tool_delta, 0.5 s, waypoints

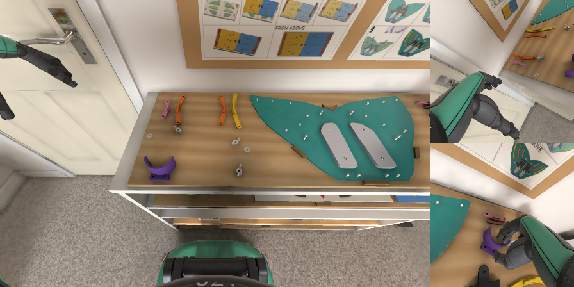R 739 320 337, 0 100 -2, 47 1 88, 24, tips 15 27 124, 24 66 125, 6 66 125, -10 40 66, -22 39 60. L -348 202 259, 0 100 0, -53 0 -85, 96, tips 15 12 123, 21 -106 124, 4 -106 125, -13 -107 122, -28 -104 102. Base. Head 0 43. Camera 393, 0 82 58, 100 0 0

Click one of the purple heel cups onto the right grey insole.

R503504520500500500499t500500500i500500500m500500500r501500500l500500500 L500500500 B500500500 E500499
